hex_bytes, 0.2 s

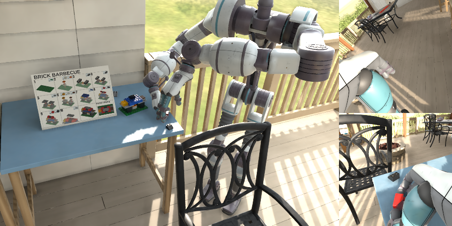R 55 1017 1485, 56 81 -17, -24 -4 -97, 16, tips 24 32 133, 26 82 135, 9 54 93. L 47 677 1041, 0 100 0, 54 0 84, 119, tips 21 14 152, 30 -130 154, 6 -130 154. Base. Camera 1803, 4 56 83, 100 -7 0

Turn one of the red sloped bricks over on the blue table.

800800800800800800FFF8058317FA8067E87F78008007ED800800800800800800000800800800800800800800800800800800800
